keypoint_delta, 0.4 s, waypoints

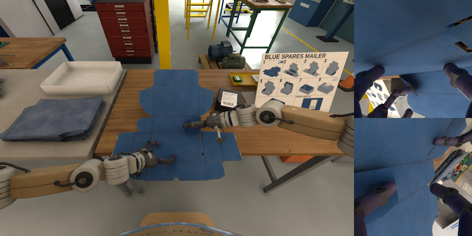R 54 493 381, -83 52 19, -54 -69 -48, 45, tips 0 -31 146, 0 31 147. L -49 550 298, 54 60 59, -74 1 67, 79, tips 0 49 145, 0 -46 146. Base. Head 0 49. Camera 565, 0 75 66, 100 0 0

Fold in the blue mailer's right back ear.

R486508509511509507500505506t500499501i500500500 L500509500500503495493505501t500497501i500500501 B500500500
